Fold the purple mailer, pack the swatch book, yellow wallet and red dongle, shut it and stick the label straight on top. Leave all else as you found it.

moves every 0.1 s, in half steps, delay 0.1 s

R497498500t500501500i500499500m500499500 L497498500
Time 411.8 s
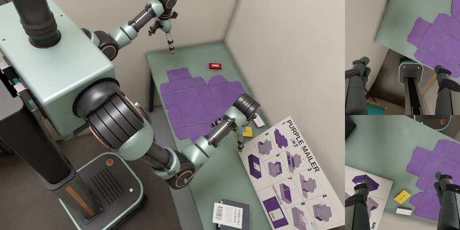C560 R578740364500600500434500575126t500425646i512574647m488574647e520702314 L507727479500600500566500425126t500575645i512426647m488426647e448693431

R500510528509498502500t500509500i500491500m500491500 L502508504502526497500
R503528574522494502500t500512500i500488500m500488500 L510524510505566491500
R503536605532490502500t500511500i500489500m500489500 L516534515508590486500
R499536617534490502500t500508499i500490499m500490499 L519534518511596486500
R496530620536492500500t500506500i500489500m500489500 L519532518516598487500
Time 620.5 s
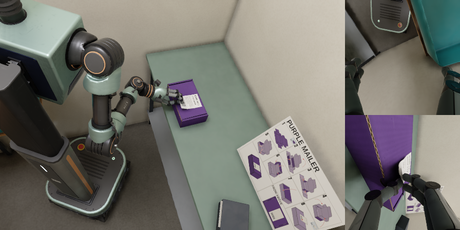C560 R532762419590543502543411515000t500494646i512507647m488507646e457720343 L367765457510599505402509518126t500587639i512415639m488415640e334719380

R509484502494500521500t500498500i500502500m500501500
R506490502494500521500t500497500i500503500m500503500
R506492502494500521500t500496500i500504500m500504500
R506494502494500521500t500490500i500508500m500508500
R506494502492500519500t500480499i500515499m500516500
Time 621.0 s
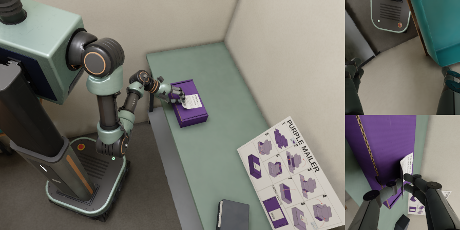C560 R534759419582558499557420520001t500491646i512510647m488510646e468720343 L367764457510599505402509518126t500587639i512415639m488415640e334719380

R506492502492500519500t500474498i500521499m500522500
R506492502494500521500t500466497i500525500m500526500
R506494502494500521500t500464495i500523500m500523500
R508496503494500521500t500471495i500515500m500514500
R507500501493500522500t500477497
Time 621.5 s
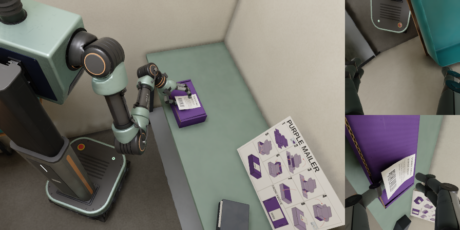C560 R535758420570571496570433525063t500458643i512537647m488538647e484718344 L367764457510599505402509518126t500587639i512415639m488415640e334719380

R509502502493500522500
R509504502494502521500t500487500
R510504500494502521500t500492501
R508502499493500518500t500496502
R507502501493500518500t500500503
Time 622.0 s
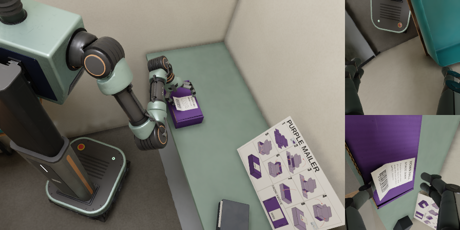C560 R537757421554584491582450528087t500441642i512545647m488544647e502711347 L367765457510599505402508518126t500587639i512414639m488415640e334719380

R509500502495500519500t500505503
R510498503494500521500t500509503
R510500503494500521500t500510502
R510502503493500518500t500510501 L500500500
R510500503493500518500t500509501
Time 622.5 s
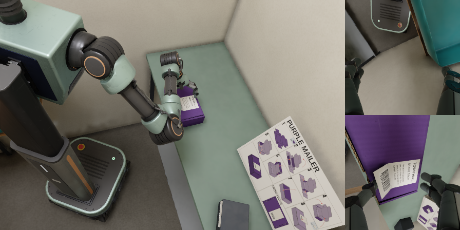C560 R539758421538591485590468531082t500445645i512545647m488545647e514704351 L367764457510599505402508518126t500587639i512414639m488415640e334719380

R509502502494500521500t500508500
R508504503494500521500t500506500
R508504503495500519500t500505500
R508504503495500519500
R509506502493500518500t500502500
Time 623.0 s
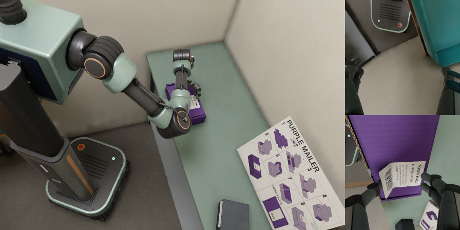C560 R541759422520596479594487532072t500455646i512545647m488545647e519700356 L367765457510599505402509518126t500587639i512414639m488415640e335719380

R506508502493500518500t500501500
R504510501495500516500
R502510501496500512500t500499500
R502512501497500510500
R502514501498500509500
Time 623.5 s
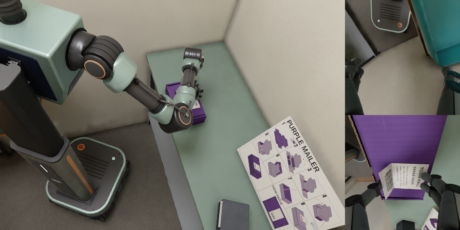C560 R542760423504596474594505533072t500455645i512545647m488545647e520701361 L367765457510599505402509518126t500587639i512415639m488415640e335719380

hold
R498506499499500502500
R495496496
R488488496i500501501
R472486490
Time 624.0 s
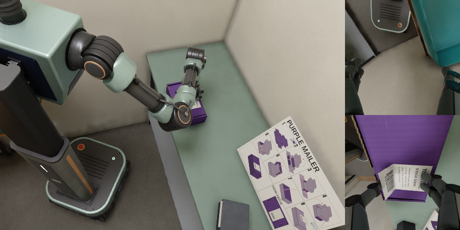C560 R542761423500596473594509532072t500455646i512545646m488545647e520702362 L367765457510599505402509518126t500587639i512415639m488415640e335719380

R456492485t500499500
R466508488
R484520495
R497516498t500499500
R498508499
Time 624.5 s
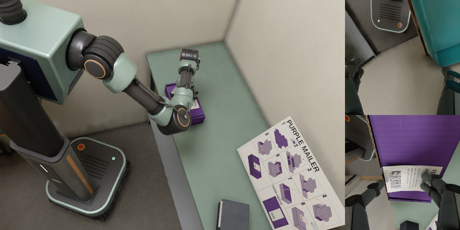C560 R536761421501596473594509532073t500455646i512546647m488545647e519702359 L367765457510599505402508518126t500587639i512414639m488415640e335719380

R497498498i500499501
R490488497
R472486490i500498500
R457492486
R469508488
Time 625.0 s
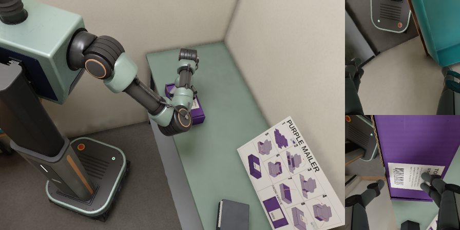C560 R533760420500596473594509532073t500454646i512545647m488545647e519701357 L367765457509599505402508518126t500587639i512414639m488415640e335719380

R485520493
R497516498
R497508500i500501501
R496496499
R490486497
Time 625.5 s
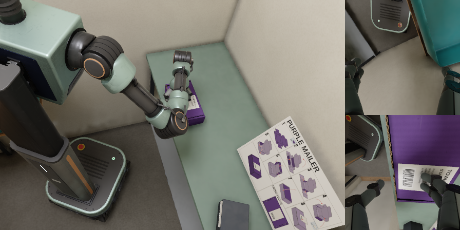C560 R529762418501596473594508532073t500454646i512544646m488545647e517703356 L367765457510599505402509518126t500587639i512415639m488415640e335719380

R473486492
R457494486
R466508488
R487520494
R497516498
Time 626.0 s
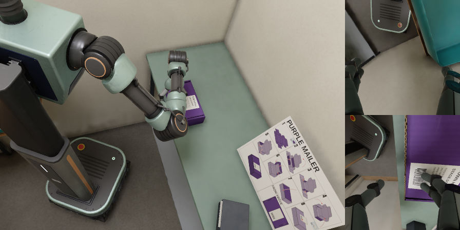C560 R523761416500596473594509532074t500454646i512545647m488545647e516703353 L367765457509599505402508518126t500587639i512415639m488415640e335719380

R498510499
hold
hold
Ri500500501
hold
R498506499
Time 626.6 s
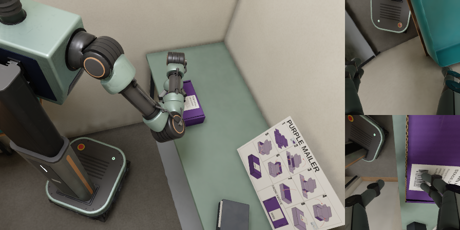C560 R522762416502596474594507532073t500454646i512545646m488545647e514704353 L367765457510599505402509518126t500587639i512414639m488415640e335719380

R498496499
R498486499i500500502
R495486493i500499501
R489490488499502502500i500499500
R484494485500504500500
